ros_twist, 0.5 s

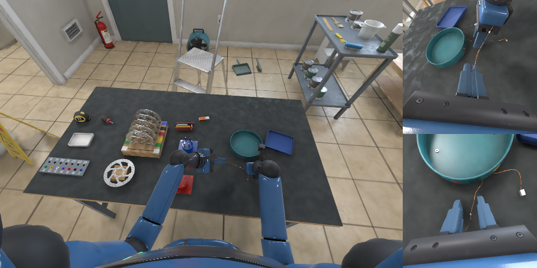R 497 -220 821, 49 5 -87, 10 -99 0, 30. L 480 -75 899, 30 -76 -57, -88 0 -47, 2. Base. Camera 103 2 1611, 59 2 -81, 4 -100 0

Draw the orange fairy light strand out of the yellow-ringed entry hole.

right_twist: {linear: {x: 0.000, y: 0.001, z: -0.003}, angular: {x: 0.00, y: 0.00, z: 0.00}}
right_gripper: {position: 0.030}
left_twist: {linear: {x: 0.000, y: 0.000, z: 0.000}, angular: {x: 0.00, y: 0.00, z: 0.00}}
left_gripper: {position: 0.000}
cmd_vel: {linear: {x: 0.000, y: 0.000}, angular: {z: 0.000}}
